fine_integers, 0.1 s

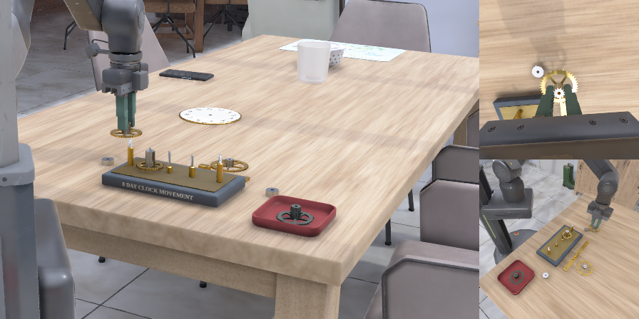R 526 -305 843, 1 0 -100, 75 -66 1, 17. Base. Camera -1093 -39 1301, 90 -29 -31, -29 -95 4
52561,-30497,84315,28551,12938,89,1702,0,0,0

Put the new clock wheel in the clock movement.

47420,-32092,86325,28572,12945,11,1110,-1,15,0
